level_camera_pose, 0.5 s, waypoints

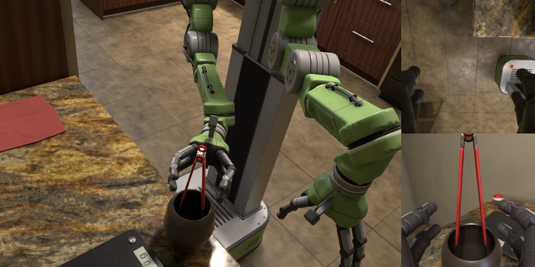R 69 613 530, -21 1 -98, -98 0 21, 82, tips 19 -50 146, 18 49 147, -18 50 147, -18 -50 147. L 290 589 409, 0 100 0, -61 0 79, 126, tips 18 74 147, 18 -74 147, -18 -74 147, -18 74 147. Camera 773, 8 66 75, 99 -12 0
R517653382479501402402500521082t500500500i500500500m500500500r500500500 L572647352500600500439500579126t500500500i500500500m500500500r500500500

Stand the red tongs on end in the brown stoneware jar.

R521649401479500402402500521084t500499500m500499500
